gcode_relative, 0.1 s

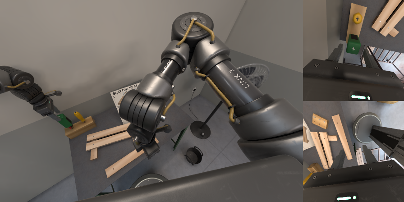R 269 -17 299, 0 0 -100, -92 -40 0, 54. L 577 502 240, 0 0 -100, -91 -42 0, 63. Base. Camera 127 -14 769, 66 -12 -74, -17 -98 0

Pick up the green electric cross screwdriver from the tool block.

T2 G91 G1 X0.2 Y0.2 Z-14.7
